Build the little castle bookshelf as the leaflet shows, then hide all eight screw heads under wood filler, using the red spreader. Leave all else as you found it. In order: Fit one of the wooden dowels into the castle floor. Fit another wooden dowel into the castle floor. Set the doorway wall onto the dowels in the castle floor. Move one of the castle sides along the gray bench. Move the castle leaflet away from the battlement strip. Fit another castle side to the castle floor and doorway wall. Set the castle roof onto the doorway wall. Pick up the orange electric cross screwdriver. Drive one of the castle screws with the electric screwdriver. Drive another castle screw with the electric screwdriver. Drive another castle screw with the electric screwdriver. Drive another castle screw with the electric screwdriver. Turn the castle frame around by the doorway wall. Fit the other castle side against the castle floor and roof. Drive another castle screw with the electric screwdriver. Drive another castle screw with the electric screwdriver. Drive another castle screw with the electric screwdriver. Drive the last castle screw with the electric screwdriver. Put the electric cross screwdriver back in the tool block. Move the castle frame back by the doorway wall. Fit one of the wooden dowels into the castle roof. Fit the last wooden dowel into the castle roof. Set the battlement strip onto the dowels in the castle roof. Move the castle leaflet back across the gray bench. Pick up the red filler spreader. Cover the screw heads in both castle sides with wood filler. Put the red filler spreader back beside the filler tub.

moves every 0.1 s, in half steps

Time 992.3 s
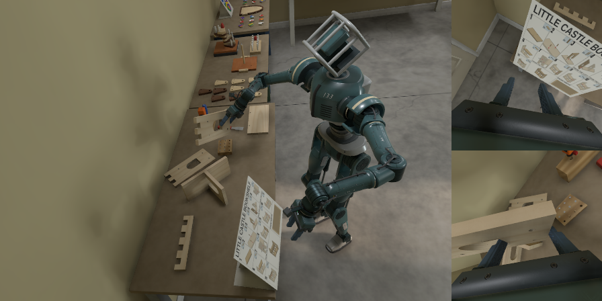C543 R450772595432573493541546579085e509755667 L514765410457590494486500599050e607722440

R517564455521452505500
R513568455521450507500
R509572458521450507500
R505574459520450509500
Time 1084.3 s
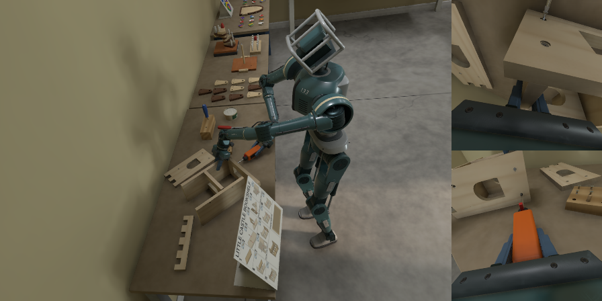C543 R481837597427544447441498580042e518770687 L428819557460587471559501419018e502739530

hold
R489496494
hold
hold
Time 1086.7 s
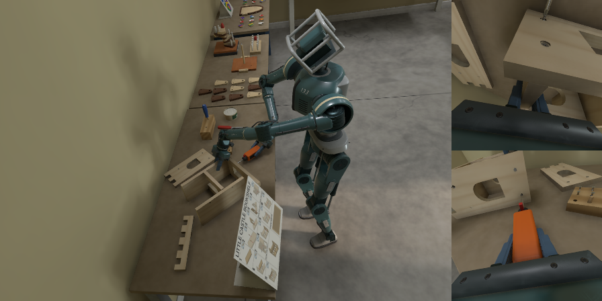C543 R480837596428544447440498580042e517770686 L428819556459587471560501420018e502739530

R487496494
hold
R487496494
hold
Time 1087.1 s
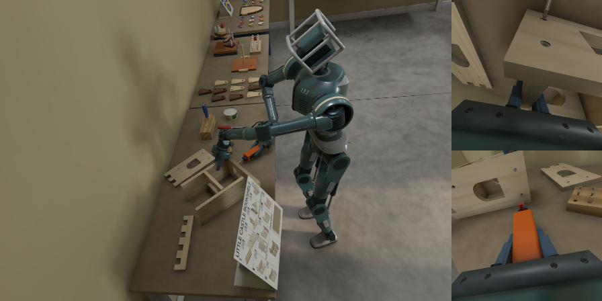C543 R480837596428544447440498580042e517770686 L428819556459587471560501420018e502739530

R486496492
hold
hold
R487496494
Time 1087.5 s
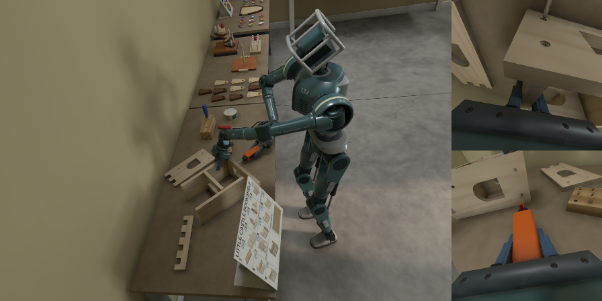C543 R480837596427544447440498580042e517770686 L427819556459587471560501420018e502739530

L510502510
hold
R487496494
hold
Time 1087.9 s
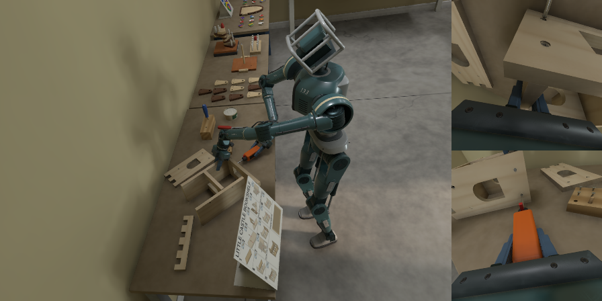C543 R480837596427544447440498580042e517770686 L428819556459586471560501420018e502739530

hold
R487496494
hold
R487496494
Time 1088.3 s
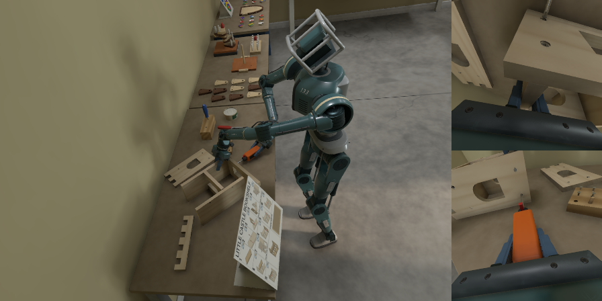C543 R480837596428544447440498580042e517770686 L428819556459586471560501420018e502739530

hold
hold
R487496494
hold
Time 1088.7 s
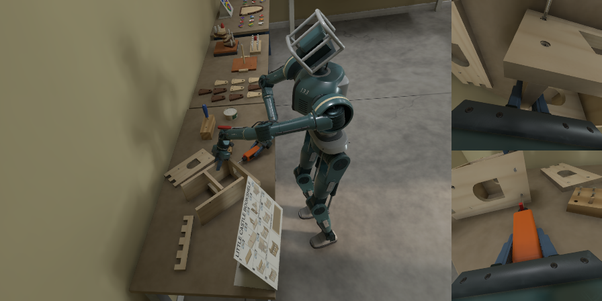C543 R480837596428544447440498580042e517770686 L428819556459586471560501420018e502739530

R486496492
hold
hold
R487496494
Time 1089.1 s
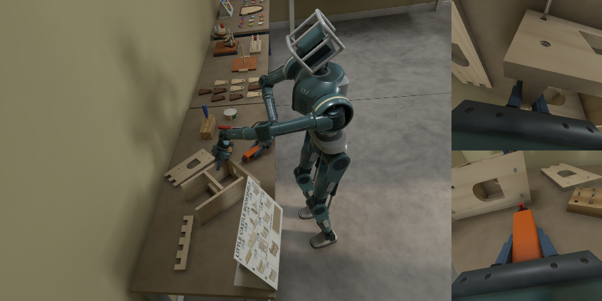C543 R479837595427544447440498580042e517770686 L427819556459586471560501420018e502739530

hold
hold
R487496494
hold
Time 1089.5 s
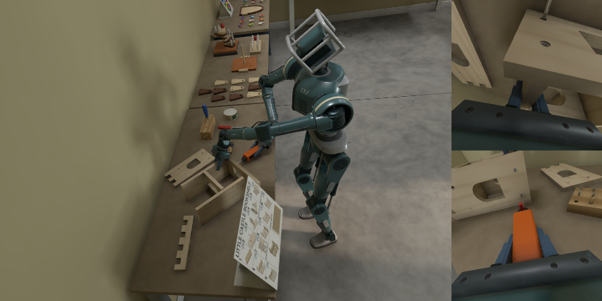C543 R479837595427544447440498580042e517770686 L427819556459586470560501420018e502739530

hold
R485496494
hold
hold
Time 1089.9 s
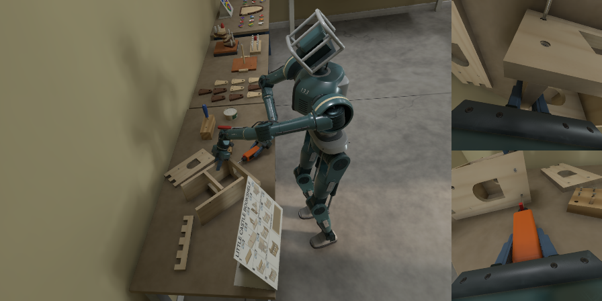C543 R479837595428544447440498580042e517770686 L427819556459586470560501420018e502739530

R486496492
hold
hold
R485496494
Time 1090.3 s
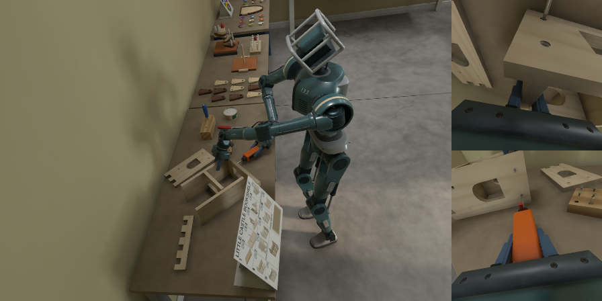C543 R479837595427544447440498580042e517770686 L427819556459586470560501420018e502739530

hold
hold
hold
R485496492
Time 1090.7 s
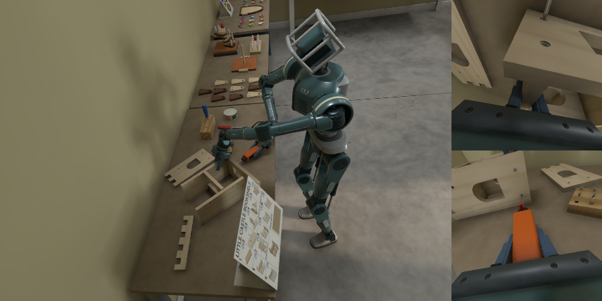C543 R479837595428544447440498580042e516770686 L427819556459586470560501420018e502739530

hold
hold
hold
hold
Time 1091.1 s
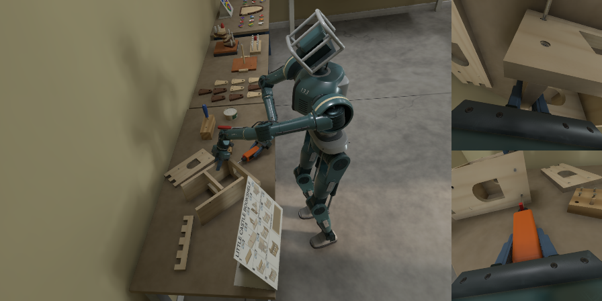C543 R479837595427544447440498580042e516770685 L427819556459586470560501420018e502739530

hold
hold
hold
R485496492
